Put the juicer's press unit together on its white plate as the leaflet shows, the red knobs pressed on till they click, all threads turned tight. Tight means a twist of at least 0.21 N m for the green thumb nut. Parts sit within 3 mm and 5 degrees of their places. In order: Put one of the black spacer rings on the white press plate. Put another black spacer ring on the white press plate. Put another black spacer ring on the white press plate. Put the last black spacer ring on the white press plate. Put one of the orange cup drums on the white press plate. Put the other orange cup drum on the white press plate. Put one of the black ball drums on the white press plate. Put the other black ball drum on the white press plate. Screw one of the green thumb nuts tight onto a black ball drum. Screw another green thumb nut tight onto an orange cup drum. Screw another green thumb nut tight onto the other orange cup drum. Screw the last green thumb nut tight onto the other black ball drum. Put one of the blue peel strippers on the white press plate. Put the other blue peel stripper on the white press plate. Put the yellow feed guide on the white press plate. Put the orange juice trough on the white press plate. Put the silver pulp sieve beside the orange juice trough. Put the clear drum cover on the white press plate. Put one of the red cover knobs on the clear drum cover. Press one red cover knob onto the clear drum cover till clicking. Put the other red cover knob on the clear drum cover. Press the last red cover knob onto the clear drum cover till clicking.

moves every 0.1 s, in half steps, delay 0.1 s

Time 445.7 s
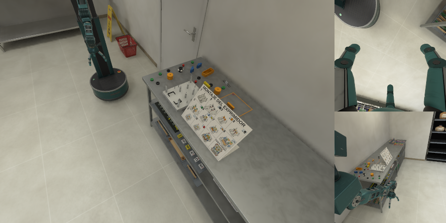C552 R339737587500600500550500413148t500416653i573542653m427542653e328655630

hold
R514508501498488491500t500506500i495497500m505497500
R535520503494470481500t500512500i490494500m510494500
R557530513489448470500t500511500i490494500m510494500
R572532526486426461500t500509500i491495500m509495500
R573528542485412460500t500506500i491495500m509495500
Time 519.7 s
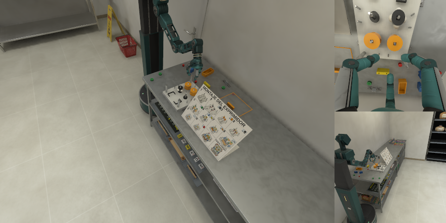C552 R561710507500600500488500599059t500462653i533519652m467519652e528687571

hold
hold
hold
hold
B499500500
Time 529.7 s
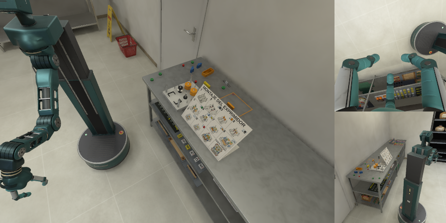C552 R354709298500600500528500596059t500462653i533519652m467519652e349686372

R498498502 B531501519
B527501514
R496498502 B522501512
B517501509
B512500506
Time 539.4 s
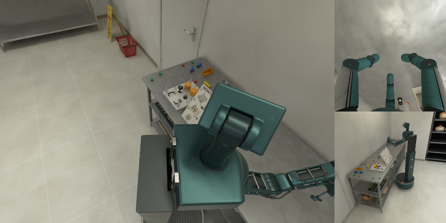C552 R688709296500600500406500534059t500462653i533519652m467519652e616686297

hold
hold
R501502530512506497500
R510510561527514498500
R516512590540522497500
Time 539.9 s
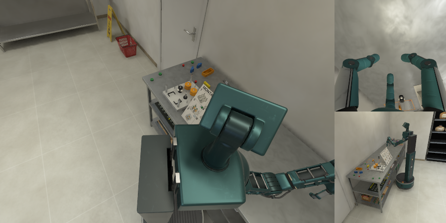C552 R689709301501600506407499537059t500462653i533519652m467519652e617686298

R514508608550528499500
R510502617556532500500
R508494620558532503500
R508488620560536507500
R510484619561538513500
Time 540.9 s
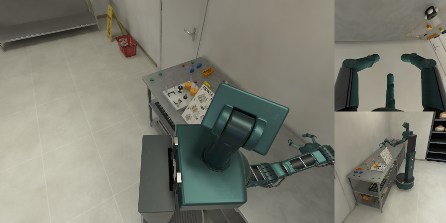C552 R695702363522549584455429553059t500462653i533519652m467519652e615685308

R510474589566556554500
R509482576563556560500
R508492565559556565500
R503502556553554571500
R499514549549552576500
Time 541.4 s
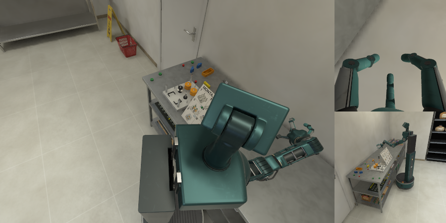C552 R698696384551518584519402509059t500462653i533519652m467519652e613686315

R491528544542548580500
R483538542539546582500
R472546539533546585500
R459552540529544590500
R444556540524540593500
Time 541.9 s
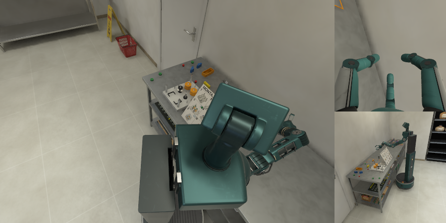C552 R694705396566536566572445458059t500462653i533519652m467519652e610686321

R434556541521536595500
R422554541516534595500
R410550541513532597500
R399542541508528597500
R395532538504524595500
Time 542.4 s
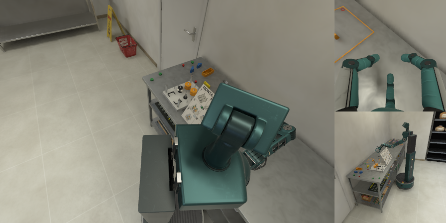C552 R673721407537574557568520430059t500462653i533519652m467519652e608685327

R396520536502520587500
R404510530500518579500
R422504525499512566500
R443500517499508547500
R468498509501504525500
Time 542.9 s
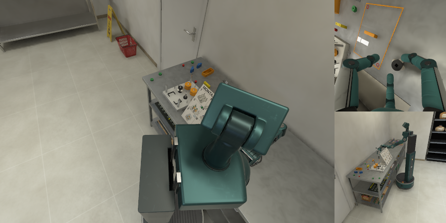C552 R648724415489583555528556422059t500462653i533519652m467519652e605685332

hold
hold
hold
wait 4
R502504499
R502518499e503514501
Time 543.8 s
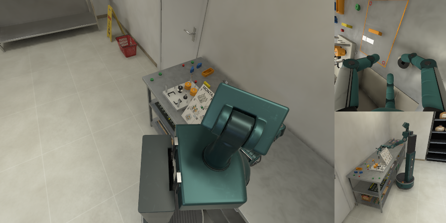C552 R645724416484582556523558422059t500462653i533519652m467519652e604686332

R500534500e501532502
R500542500e500542500
R500536500e500540500
R500520500e500526500
Re501510502
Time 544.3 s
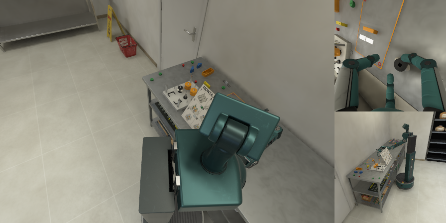C552 R645732416484582556523558422059t500462653i533519652m467519652e604693332

hold
hold
hold
R499508498498500501500
R500514496498498501500
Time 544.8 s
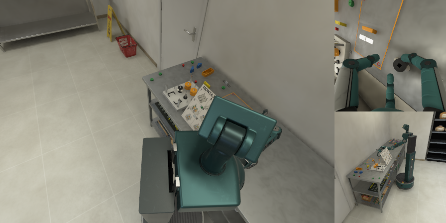C552 R645733416484582556523558422059t500462653i533519652m467519652e604694332

R501520497
R501522497t500503500i498499500m502499500
R500522500t500503499i497498499m503498499
R500520500t500506498i493496498m508496498
R498512501t500501500i500500501m501500500
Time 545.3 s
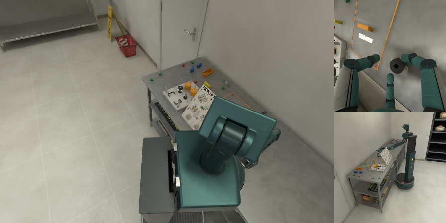C552 R645738415483582555524557422056t500464652i532518652m468518652e605693332

R498508501t500503500i497499500m503498500
R500504500t500499501i501500501m500500501
Rt500501500i498499500m502499500
Rt500504499i493496498m506496498
R500504500t500505499i492495498m508496498
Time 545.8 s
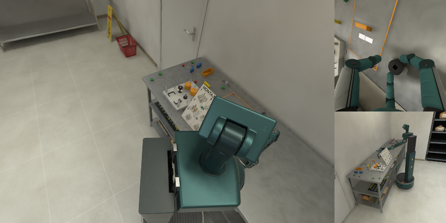C552 R645739415483582555524557422050t500467652i530517652m471517652e606692332

Rt500507498i489494497m511494497
Rt500505498i490494497m510494497
Rt500505499i490494497m510494497
Rm510494497
hold
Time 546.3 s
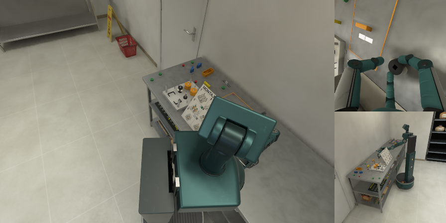C552 R645739415483582555524557422039t500476650i526515651m474515651e606692332

R501502497
R505486485
R511472468
R521474437
R530488408500498500500
R535496394
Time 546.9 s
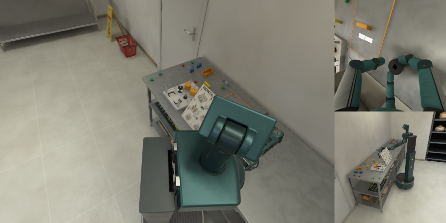C552 R647736408483582555524557422038t500477650i526515652m474515652e605697328

R538498394500500500500
R535502401
R529508411
R523516436
R513526462
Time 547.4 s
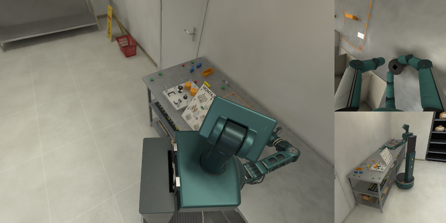C552 R656736382483582555524557422038t500477650i526515652m474515652e608701314

R505520485
hold
hold
hold
Rt500496501i494497498m506497498
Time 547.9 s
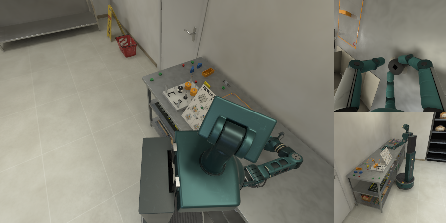C552 R658739377483582555524557422038t500477650i526515652m474515652e609701311

Rt500490502i502501500m498501500
Rt500486503i507504501m493504501
R500502500t500488502i508504501m492505501
Ri507504501m492504501
Ri503502500m497502500
hold
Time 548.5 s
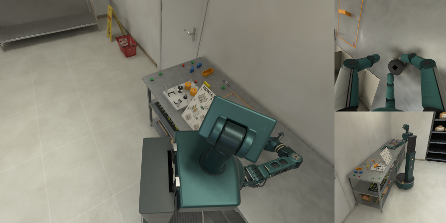C552 R658740377483582554524557422059t500462653i533519653m467519653e609701311

hold
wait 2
R500496500
R500484500e500484500
R500466500e500466500
R500452500e500456500
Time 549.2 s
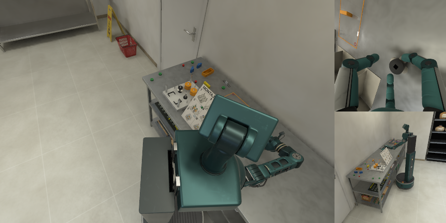C552 R658737377483582555524557422061t500461653i534520652m466519652e609700311

R500444500e500456500
R500448500e500458500
R500456500e500460500
R500464500e500460500
R500464500e500460500
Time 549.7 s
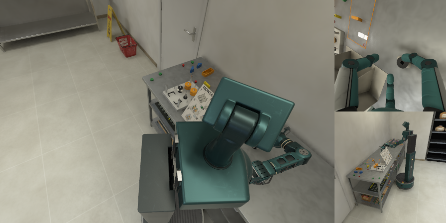C552 R658724377483582555524557422061t500461653i534520652m466519652e610689311

R500472500e500460500
Re500474500
hold
hold
hold
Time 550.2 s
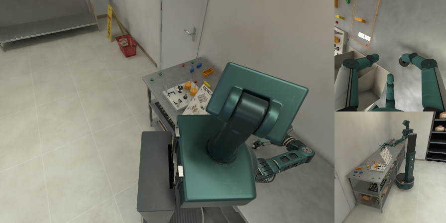C552 R658720377483582555524557422061t500461653i534520652m466519652e610681311

R500498500
R500500500497500499500t500503500i497498500m503498500
R499506498492498498500t500504499i497498499m504498499
R500514500484498493500t500507498i492495498m508495498
R500522500478496490500t500502500i499500500m501499500
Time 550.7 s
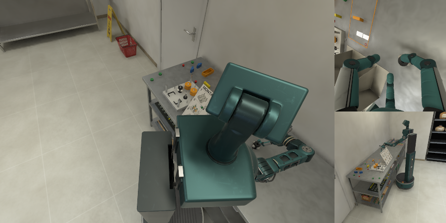C552 R658721377483584551525554420055t500464652i531518652m469518652e610681312

R500528500471494487500t500504499i496498499m504498499
R500530500467494487500t500498501i502501501m497501501
R500530500467494487500
R499530498467494487500
R499530498468494489500
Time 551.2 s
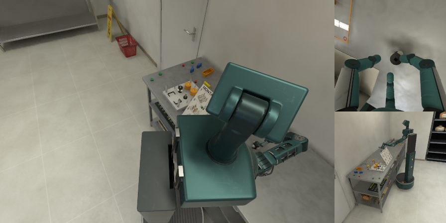C552 R658729376492596526535527410052t500466652i530517652m470517652e609679318

R500526500471494489500
R502524499473494490500
R502520499477494493500
R500514500484496496500
hold
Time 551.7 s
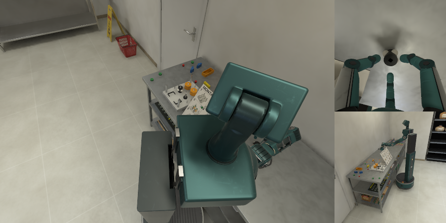C552 R659736375499600501541502409053t500465653i530517652m470518652e609675325

R499502498499500498500
hold
hold
R500510500500502500500
R500520500t500503500i498499500m502499500
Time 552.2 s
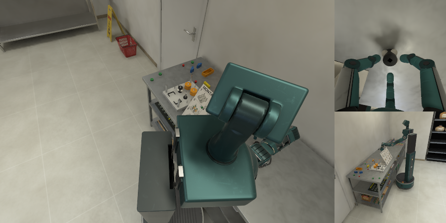C552 R659736374500600500541500409053t500465653i530517652m470518652e608674326

R499526498500502500500t500502500
R500522500t500506498i494496498m507496498
R499516498t500501500i501500500m500500501
R500508500t500503499i497498499m503498499
Rt500500501i501500501m500500501
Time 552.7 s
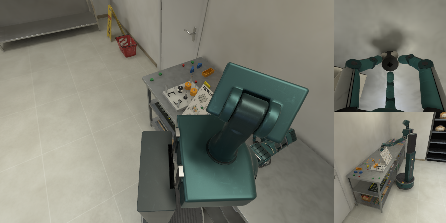C552 R658742374500600500540500408045t500469652i527516651m473516652e608674326

Rt500503500i498499501m504498500
R501500502t500503501i498499501
Rt500504500i497498500m504498500
R500500500t500504500i496498500m504498500
R499496498t500505500i496498500
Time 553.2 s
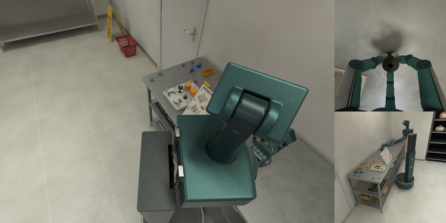C552 R659742375500600500540500408038t500473652i525514652m477513652e609674326

R493480492500504500500t500501500i498499500m501499500
R488464484500510500500t500504498i494497497m506497497
R477460469500522500500t500507496i490494495m510494495
R467464459500530500500t500509496i489494495m511494495
R461470453498534501500t500508497
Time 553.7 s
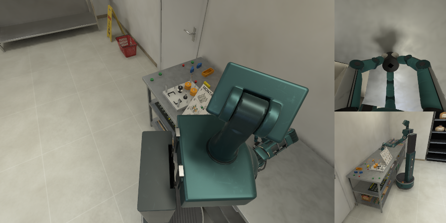C552 R655735370500600500529500404035t500474652i524514652m478513652e604682323

R460472452498536501500m509495496
R463474452500536500500
R464474454500536500500
R464474454500534500500
R462474455500534500500
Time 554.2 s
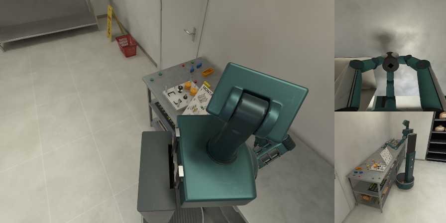C552 R645728358500600500497500400035t500475652i523514652m478513652e591696314

R464474454498536501500
R464474454498536501500
R464476454499534503500
R465476456501534502500
R465476456500536500500
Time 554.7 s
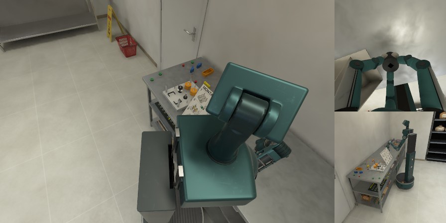C552 R635721345500600500466500406035t500475652i523514652m478513652e582703308

R465476456498536501500
R467478459498532501500
R470480464498530501500
R477484472498524501500
R484488481500516500500
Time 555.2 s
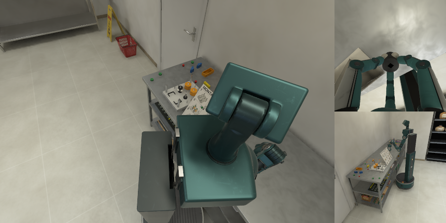C552 R627716335500600500439500420035t500475652i523514652m478513652e576707304

R491494489500508500500
hold
hold
hold
B496500500
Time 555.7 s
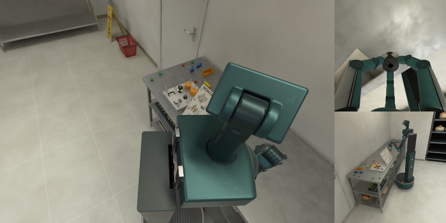C552 R625715333500600500435500424035t500475652i523514652m478513652e575707303

B483500500
B467500500
B456500500
B456500499
R493496500 B466500499
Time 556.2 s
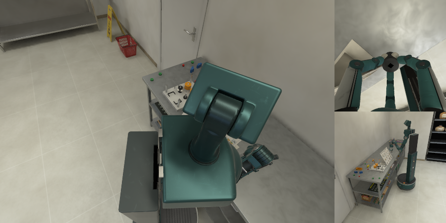C552 R611715332500600500435500424035t500475652i523514652m478513652e563707303

B484500499
B497500493
B502500479
B502500462
B501500447
